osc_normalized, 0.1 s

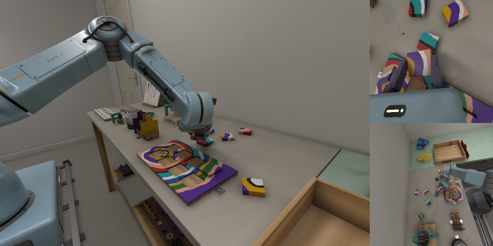R 638 -84 68, 59 45 -67, 57 -82 -5, 49. Camera 252 -495 302, 56 77 -32, 79 -60 -6

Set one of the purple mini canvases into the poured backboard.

[-0.029, 0.045, 0.000, -0.003, 0.011, 0.118, -0.20]
